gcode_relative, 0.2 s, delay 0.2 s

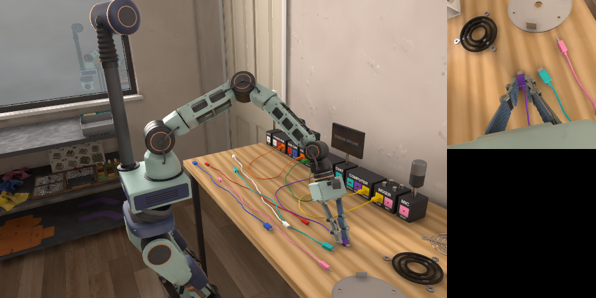R 459 -489 24, -1 -49 -87, -100 3 0, 18. Base. Camera -215 -1141 685, 37 85 -36, 90 -42 -6

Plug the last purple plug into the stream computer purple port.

G91 G1 X8.7 Y9.8 Z20.7 A-0.1 B0.0 C6.2 S0.0
